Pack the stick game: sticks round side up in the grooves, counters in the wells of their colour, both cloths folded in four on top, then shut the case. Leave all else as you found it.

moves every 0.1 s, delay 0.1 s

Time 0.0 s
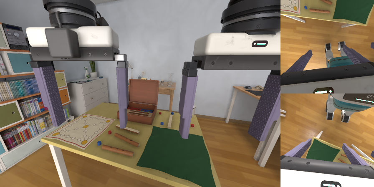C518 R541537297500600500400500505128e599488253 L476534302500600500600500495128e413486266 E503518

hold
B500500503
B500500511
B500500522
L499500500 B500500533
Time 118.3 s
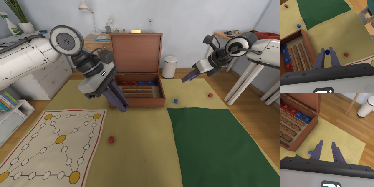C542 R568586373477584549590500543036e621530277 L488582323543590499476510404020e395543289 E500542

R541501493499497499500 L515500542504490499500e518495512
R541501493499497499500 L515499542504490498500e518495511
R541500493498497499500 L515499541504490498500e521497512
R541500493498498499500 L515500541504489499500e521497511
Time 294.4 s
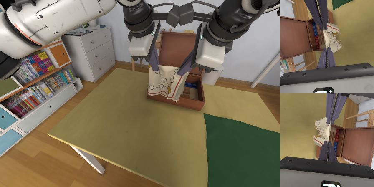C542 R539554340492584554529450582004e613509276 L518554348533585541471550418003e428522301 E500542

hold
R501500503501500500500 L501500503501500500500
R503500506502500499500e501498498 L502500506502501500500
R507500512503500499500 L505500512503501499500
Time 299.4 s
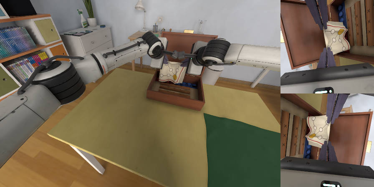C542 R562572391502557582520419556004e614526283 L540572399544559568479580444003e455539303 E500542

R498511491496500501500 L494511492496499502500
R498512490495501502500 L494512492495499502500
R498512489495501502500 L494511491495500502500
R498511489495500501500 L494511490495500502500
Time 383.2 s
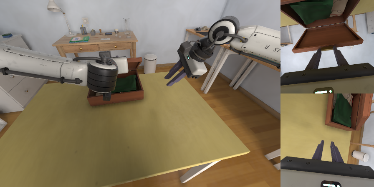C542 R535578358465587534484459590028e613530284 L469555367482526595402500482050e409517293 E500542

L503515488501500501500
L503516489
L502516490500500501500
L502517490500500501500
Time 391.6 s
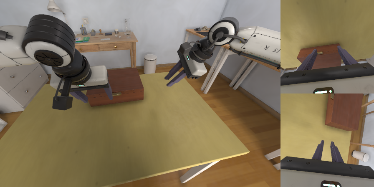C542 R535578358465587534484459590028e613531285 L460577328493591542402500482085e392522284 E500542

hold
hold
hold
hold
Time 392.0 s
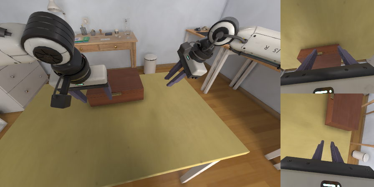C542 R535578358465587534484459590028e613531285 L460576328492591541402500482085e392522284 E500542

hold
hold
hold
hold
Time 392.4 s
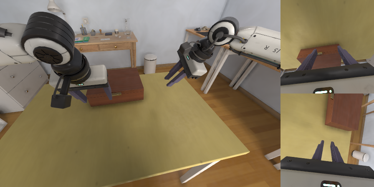C542 R535578358465587534484459590028e613531285 L460577328492591541402500482085e392522284 E500542

hold
hold
hold
hold
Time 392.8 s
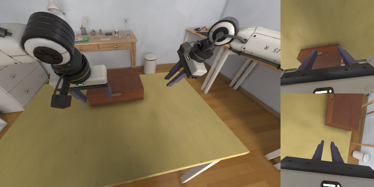C542 R535578358465587534484459590028e613531285 L460577328492591541402500482085e392522284 E500542

done
